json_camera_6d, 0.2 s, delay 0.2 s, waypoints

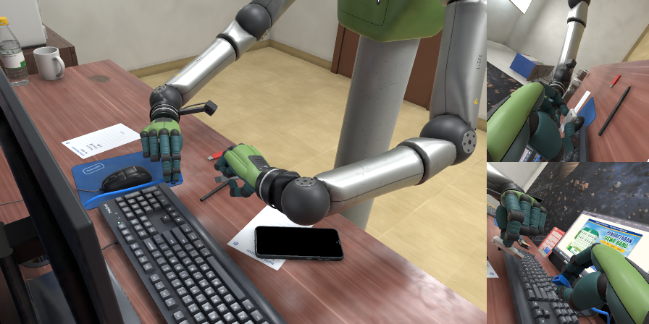R -139 27 766, 7 98 -21, 10 -21 -97, 5, tips 17 35 124, 24 56 125, 7 55 125, -10 43 55, -22 42 51. L -34 32 779, -60 36 72, 23 93 -27, 5, tips 18 -32 107, 19 -60 109, 6 -45 63, -10 -43 56, -22 -42 51. Camera 558, 4 -83 -56
{"right": {"position": [-0.139, 0.027, 0.766], "rotation": [0.993, -0.048, 0.111, 0.098, -0.214, -0.972], "gripper": 0.005, "thumb": [0.017, 0.035, 0.124], "index": [0.024, 0.056, 0.125], "middle": [0.007, 0.055, 0.125], "ring": [-0.010, 0.043, 0.055], "little": [-0.022, 0.042, 0.051]}, "left": {"position": [-0.034, 0.032, 0.779], "rotation": [0.770, -0.004, 0.639, 0.230, 0.934, -0.272], "gripper": 0.005, "thumb": [0.018, -0.032, 0.107], "index": [0.019, -0.060, 0.109], "middle": [0.006, -0.045, 0.063], "ring": [-0.010, -0.043, 0.056], "little": [-0.022, -0.042, 0.051]}}

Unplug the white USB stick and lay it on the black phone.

{"right": {"position": [-0.140, 0.027, 0.767], "rotation": [0.993, -0.047, 0.110, 0.098, -0.213, -0.972], "gripper": 0.000, "thumb": [0.017, 0.046, 0.120], "index": [0.022, 0.049, 0.122], "middle": [0.006, 0.051, 0.123], "ring": [-0.010, 0.043, 0.056], "little": [-0.021, 0.041, 0.051]}, "left": {"position": [0.006, 0.052, 0.769], "rotation": [0.701, -0.002, 0.713, 0.421, 0.808, -0.412], "gripper": 0.000, "thumb": [0.018, -0.036, 0.105], "index": [0.019, -0.053, 0.106], "middle": [0.006, -0.044, 0.065], "ring": [-0.010, -0.042, 0.057], "little": [-0.021, -0.041, 0.053]}}
